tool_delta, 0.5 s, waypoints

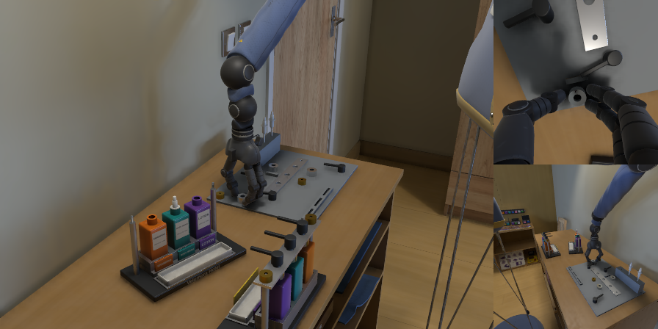R -7 809 1497, 0 100 0, 73 0 -69, 35, tips 0 -30 176, 15 28 178, -15 28 178. Base. Camera 841, 0 43 90, 100 -1 0

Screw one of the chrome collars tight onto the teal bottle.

R500500500500500500489t500506500i500494500m500493500 B500500500
